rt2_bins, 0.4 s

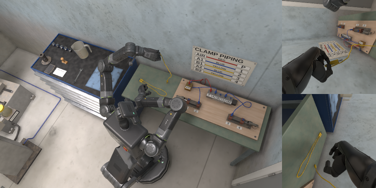R 396 149 121, 78 -13 -62, 17 99 0, 11, tips 18 28 106, 17 66 108, 7 44 74, -10 40 66, -21 39 60. L 534 118 449, 77 0 -64, 0 100 0, 0, tips 17 -39 106, 19 -52 109, 6 -45 62, -10 -43 56, -22 -42 50. Base. Camera -91 -534 1594, 25 42 -87, 66 -73 -16

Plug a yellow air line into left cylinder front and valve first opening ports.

0 134 130 127 128 128 124 225 128 128 128 128 128 128 128 128 128 128 128 128 128 128 128 131 128 129 128 128 128 255 128 128 128 128 128 128 128 128 128 128 128 128 128 128 128 128 128 128
